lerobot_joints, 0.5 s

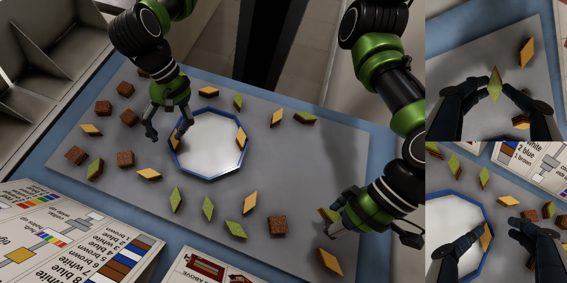R joints -9 8 101 33 -95 64, 587 -90 98, 53 2 -85, 46 -85 26, 40, tips 0 -29 146, 12 28 146, -12 28 147. L joints 16 19 87 26 -75 139, 624 331 90, 0 0 -100, 91 -42 0, 20, tips 0 18 145, 12 -20 147, -12 -18 147. Torso joints 735. Base. Camera 783 116 587, -41 -17 -90, -39 92 0
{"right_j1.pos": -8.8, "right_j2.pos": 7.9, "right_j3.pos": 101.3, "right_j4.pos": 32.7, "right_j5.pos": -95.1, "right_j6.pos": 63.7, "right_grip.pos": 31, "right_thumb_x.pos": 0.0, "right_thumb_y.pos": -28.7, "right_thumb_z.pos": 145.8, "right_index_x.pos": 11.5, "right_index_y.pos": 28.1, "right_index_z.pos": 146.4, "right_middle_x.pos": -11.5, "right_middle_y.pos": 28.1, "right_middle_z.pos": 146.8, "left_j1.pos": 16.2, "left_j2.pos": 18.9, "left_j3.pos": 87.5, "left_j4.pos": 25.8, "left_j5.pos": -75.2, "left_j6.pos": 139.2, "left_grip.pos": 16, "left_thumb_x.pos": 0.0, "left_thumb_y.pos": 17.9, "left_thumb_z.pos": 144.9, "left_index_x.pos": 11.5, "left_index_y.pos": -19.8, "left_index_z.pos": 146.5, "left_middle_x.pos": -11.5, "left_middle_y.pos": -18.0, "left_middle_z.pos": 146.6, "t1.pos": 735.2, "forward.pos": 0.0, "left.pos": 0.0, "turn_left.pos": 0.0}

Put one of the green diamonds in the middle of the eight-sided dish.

{"right_j1.pos": -7.1, "right_j2.pos": 6.0, "right_j3.pos": 102.6, "right_j4.pos": 24.6, "right_j5.pos": -97.5, "right_j6.pos": 23.5, "right_grip.pos": 31, "right_thumb_x.pos": 0.0, "right_thumb_y.pos": -28.5, "right_thumb_z.pos": 145.8, "right_index_x.pos": 11.5, "right_index_y.pos": 28.6, "right_index_z.pos": 146.5, "right_middle_x.pos": -11.5, "right_middle_y.pos": 28.4, "right_middle_z.pos": 146.7, "left_j1.pos": 9.6, "left_j2.pos": 14.4, "left_j3.pos": 93.9, "left_j4.pos": 33.1, "left_j5.pos": -84.8, "left_j6.pos": 126.8, "left_grip.pos": 4, "left_thumb_x.pos": 0.0, "left_thumb_y.pos": 15.2, "left_thumb_z.pos": 144.0, "left_index_x.pos": 11.5, "left_index_y.pos": -17.1, "left_index_z.pos": 145.8, "left_middle_x.pos": -11.5, "left_middle_y.pos": -16.3, "left_middle_z.pos": 146.2, "t1.pos": 735.2, "forward.pos": 0.1, "left.pos": 0.2, "turn_left.pos": 0.0}
